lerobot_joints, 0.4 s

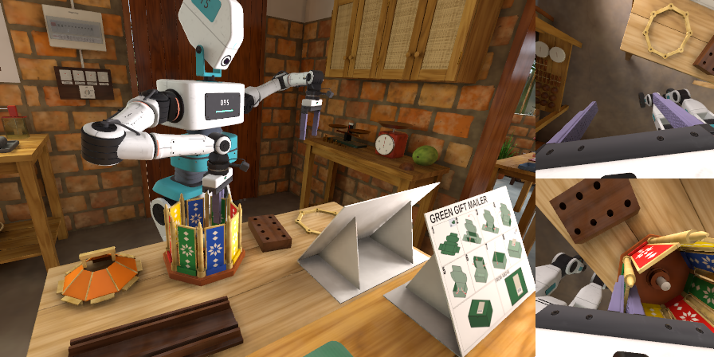R joints 73 59 -91 134 -107 86 59, 306 -215 89, -1 -1 -100, 30 -95 0, 4. L joints -15 109 29 117 -67 93 -145, 350 375 300, 0 0 -100, 0 -100 0, 128. Torso joints 366. Base. Camera 849 -808 538, -48 80 -35, 84 53 6
{"right_j1.pos": 73.0, "right_j2.pos": 59.3, "right_j3.pos": -90.8, "right_j4.pos": 134.5, "right_j5.pos": -106.6, "right_j6.pos": 85.7, "right_j7.pos": 58.6, "right_grip.pos": 3, "left_j1.pos": -14.6, "left_j2.pos": 108.9, "left_j3.pos": 29.3, "left_j4.pos": 117.1, "left_j5.pos": -67.4, "left_j6.pos": 93.5, "left_j7.pos": -145.0, "left_grip.pos": 100, "t1.pos": 366.4, "forward.pos": 0.0, "left.pos": 0.0, "turn_left.pos": 0.0}

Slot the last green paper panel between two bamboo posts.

{"right_j1.pos": 73.0, "right_j2.pos": 59.4, "right_j3.pos": -90.8, "right_j4.pos": 134.5, "right_j5.pos": -106.6, "right_j6.pos": 85.7, "right_j7.pos": 58.5, "right_grip.pos": 15, "left_j1.pos": -14.6, "left_j2.pos": 108.9, "left_j3.pos": 29.4, "left_j4.pos": 117.1, "left_j5.pos": -67.4, "left_j6.pos": 93.5, "left_j7.pos": -145.0, "left_grip.pos": 100, "t1.pos": 366.3, "forward.pos": -0.1, "left.pos": 0.0, "turn_left.pos": 0.0}
